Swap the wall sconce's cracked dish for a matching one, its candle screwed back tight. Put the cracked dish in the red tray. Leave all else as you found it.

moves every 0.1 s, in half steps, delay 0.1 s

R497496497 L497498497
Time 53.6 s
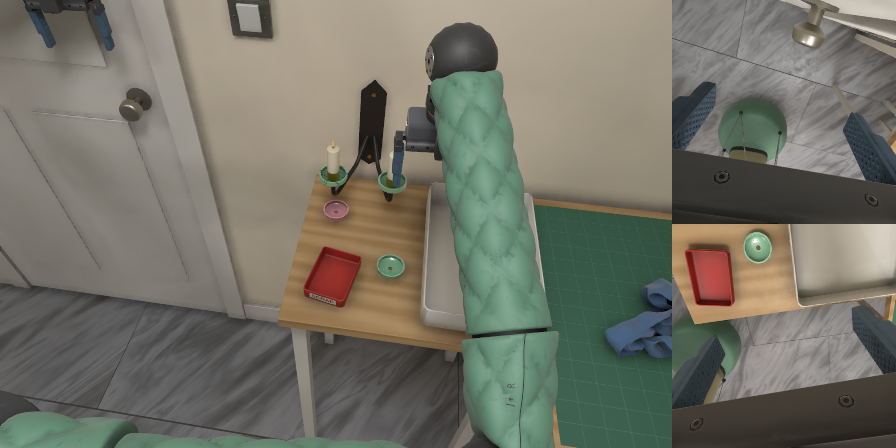C548 R539636393500600500600500493110e540635279 L372625478500600500600500493110e261589417

B500500495
B500500481
L500496497 B500500464
B500500449
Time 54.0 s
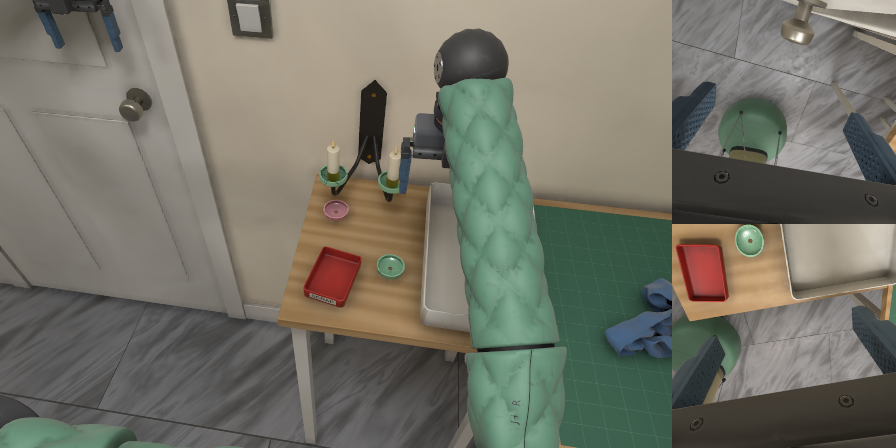C548 R543636386500600500599500489110e541635274 L379625477500600500599500489110e265589419

B500500440
B500500436
B500500437
B500500447
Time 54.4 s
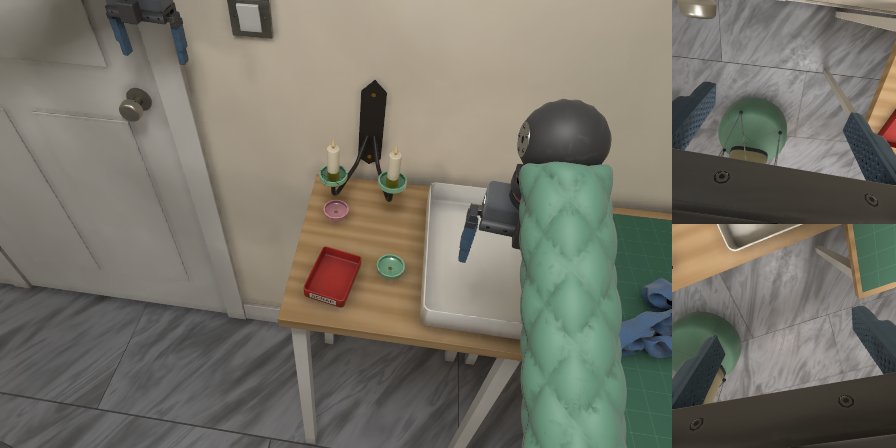C548 R559636353500600500597500474110e538636241 L412625468500600500597500474110e291588430

B500500461
B500500479
hold
hold
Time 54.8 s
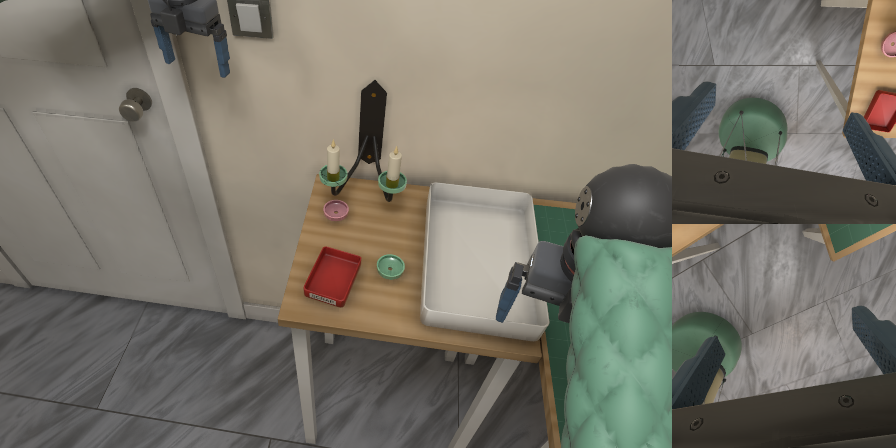C548 R567636328500600500593500463110e534635219 L434625459499600500593501463110e309589435

hold
hold
hold
hold
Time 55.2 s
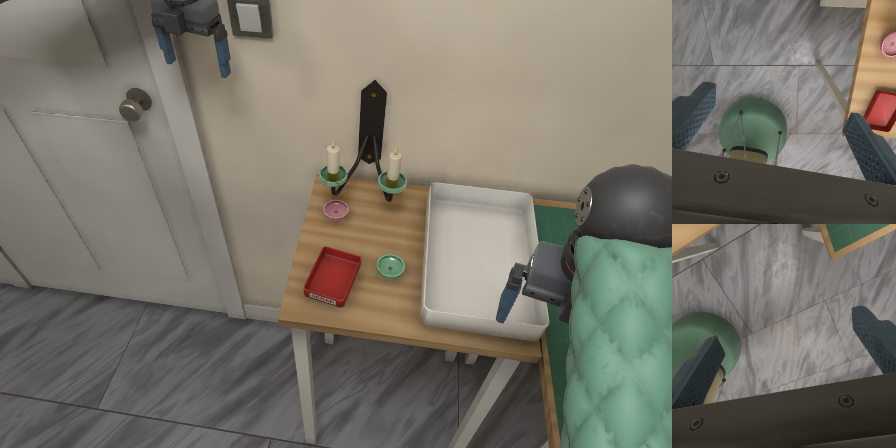C548 R567636328500600500593500463110e533635218 L434625459500600500593500463110e310589435

hold
R496496498 L506500496500504500500
L519504490500508500500
L542512481500514500500
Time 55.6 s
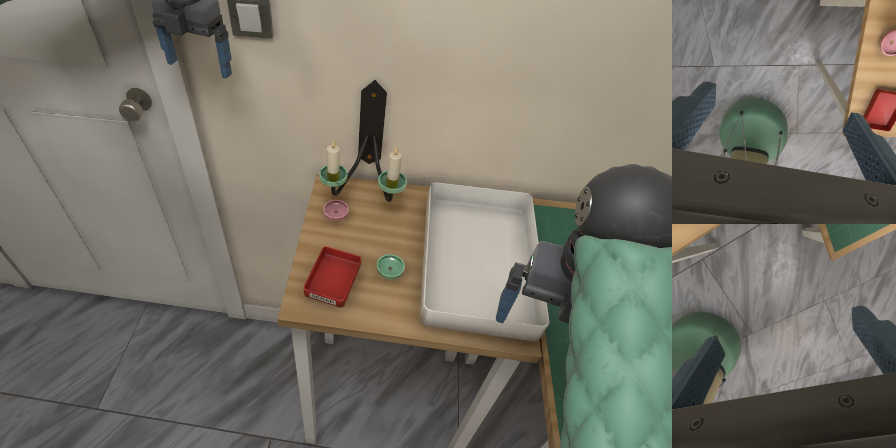C548 R567636328500600500593500463110e534635218 L435625459500600500592500461110e311589435

L563518474500522500500
L580524468500528500500
L591526464501532498500
L593528462501534498500
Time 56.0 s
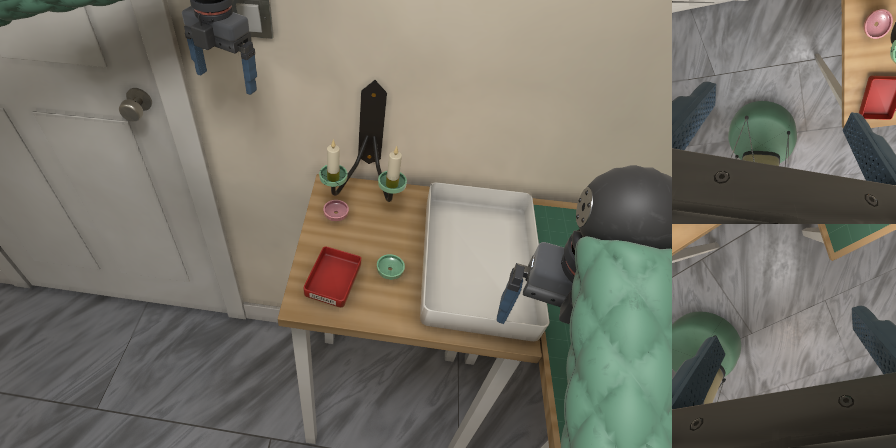C548 R567636328500600500593500463110e534636218 L450630453499600500584500446110e323591434

L593530462501536498500e611524472
L593528462501534498500
L596528461501534498500
L591526464501532498500
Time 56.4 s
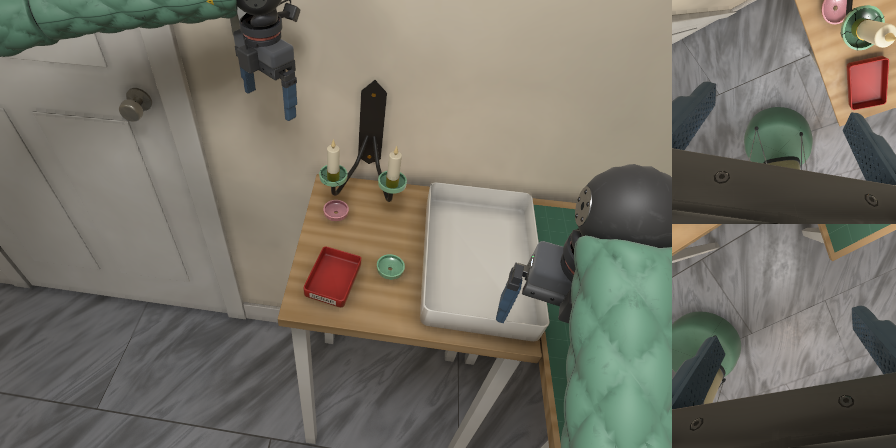C548 R567636328500600500593500463110e534635218 L471637446500600500568500426110e342595429

L582524469500530500500
L565518473500524500500
L550514477501518498500
L534510486503514499500
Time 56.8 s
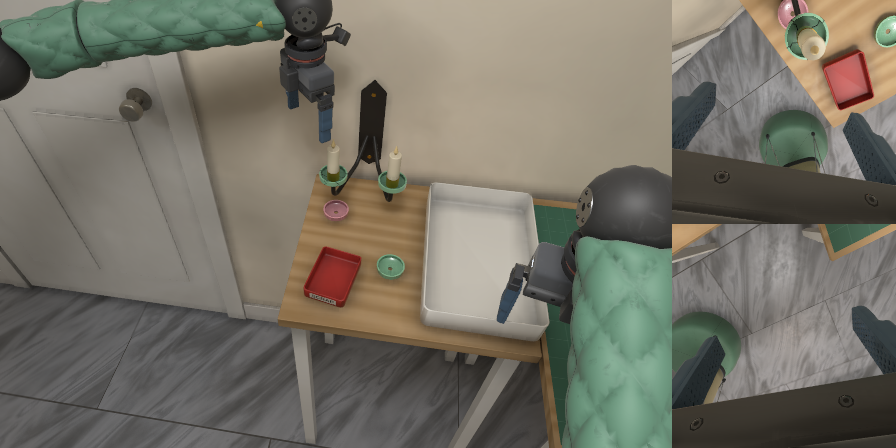C548 R567636328500600500593500463110e534635219 L488642439499600499552500414110e360600422

L519506490503508499500
L506500496501504498500
hold
L496496498
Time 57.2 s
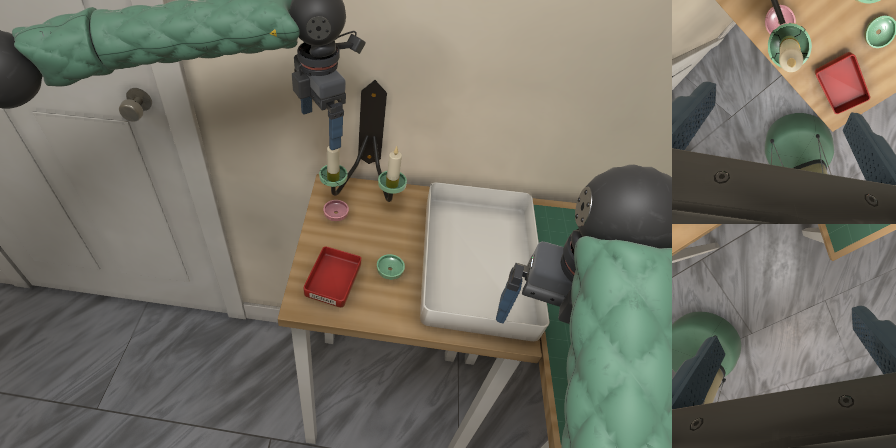C548 R567636328500600500593500463110e534635219 L492644438500600500547500412110e366602419

hold
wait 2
L495496496
L495494496
hold
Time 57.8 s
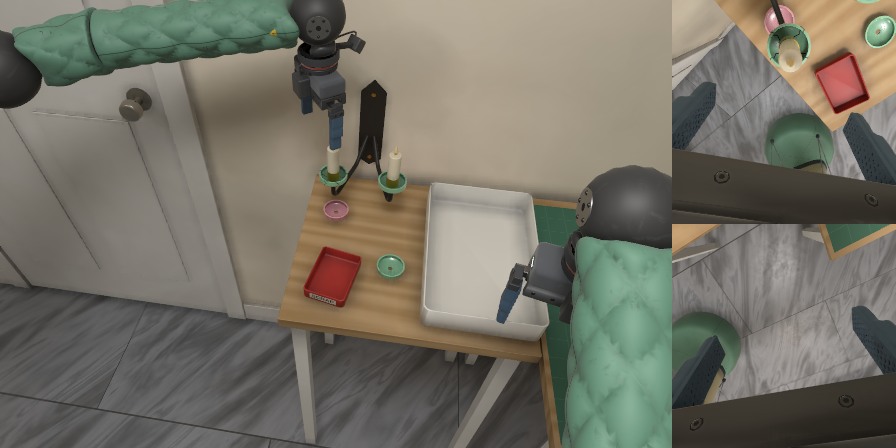C548 R567636328500600500593500463110e534635218 L492644438500600500547500411110e366602419

hold
hold
L500504500500500500460
L504516502500500500460
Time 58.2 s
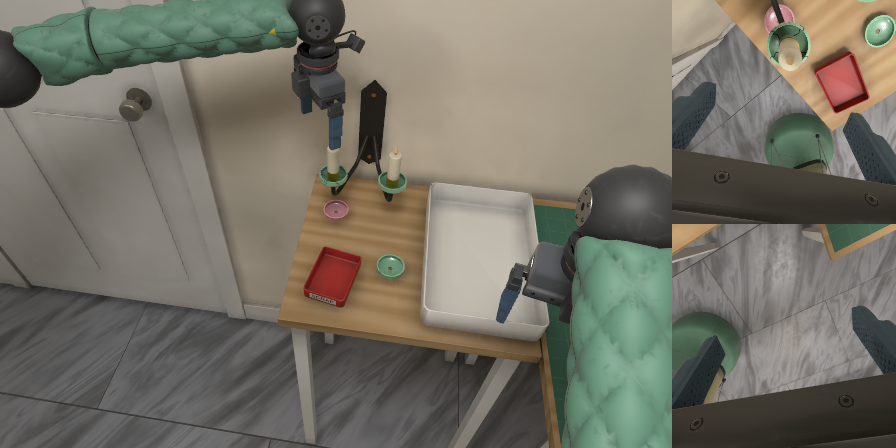C548 R567636328500600500593500463110e534635218 L492644438500600500547500411110e366601419

L511534505500500500460
L516550509500500500465
L517564511
L516570509500500500482
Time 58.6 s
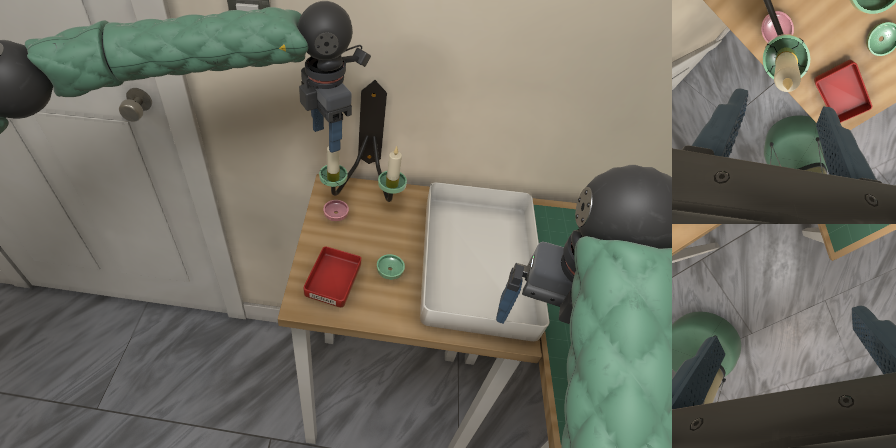C548 R567636328500600500593500463110e534635218 L495653439500600500546500411060e369606418

L510564506
L504554502
L498536499
L496524498501500498494
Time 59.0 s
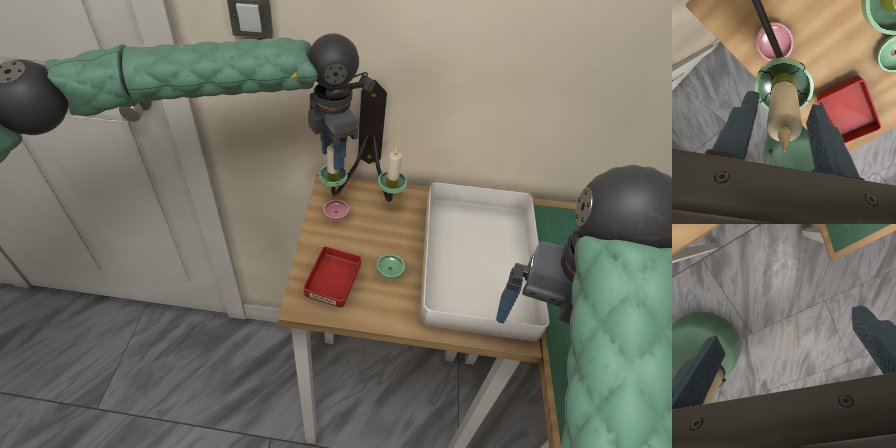C548 R567636328500600500593500463110e534635219 L498666441500600500546500411042e372613417

L496516498
L496512498
hold
hold
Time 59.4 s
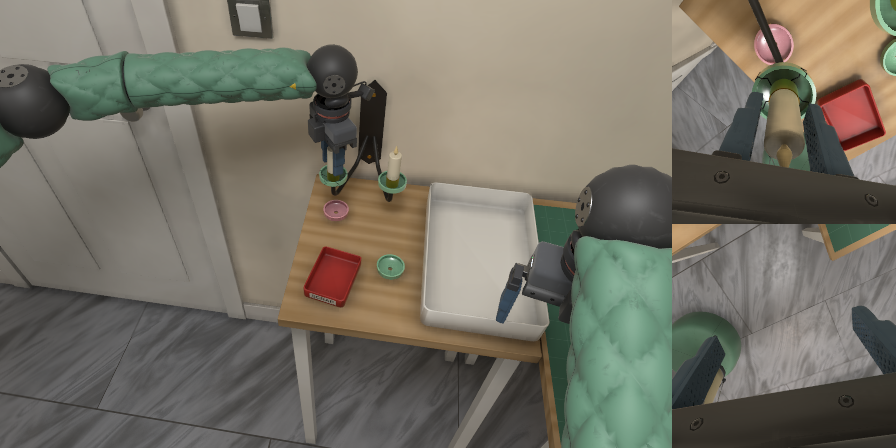C548 R567636328500600500593500463110e534635218 L498670441500600500546500411036e371616418

hold
L498496499500500500496
L499496502500500500482
hold
hold
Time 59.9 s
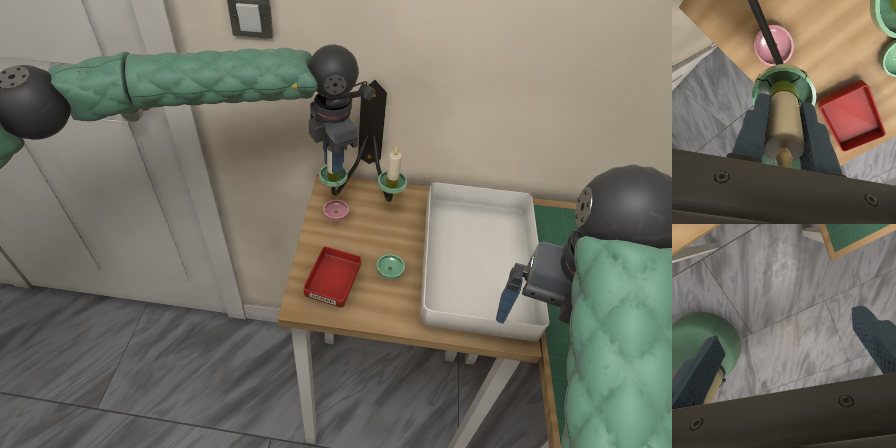C548 R567636328500600500593500463110e534635218 L498670441500600500546500411024e372616418

hold
L498498499500496500492
L498498499500476500500
L498498499500452500500
L498498499500424500500
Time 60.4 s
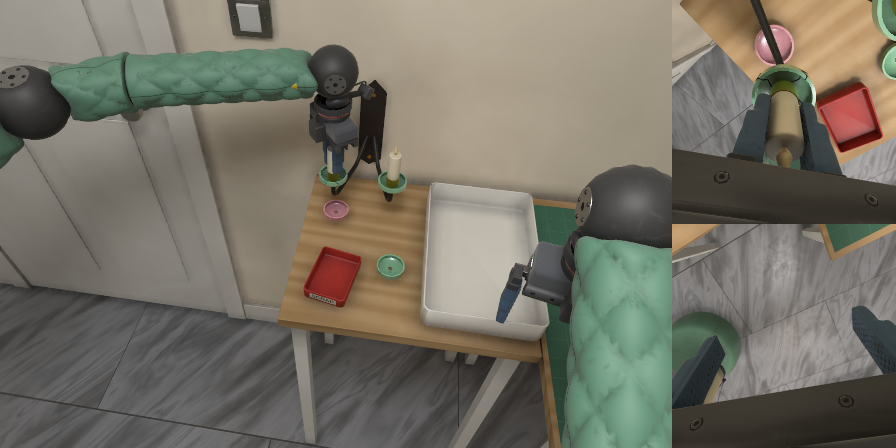C548 R567636328500600500593500463110e534635219 L498670441500600500549500413024e372616418

L498498499500402500500e525502482
L498498499500392500500
L498498499500388500500
L498498499500386500500
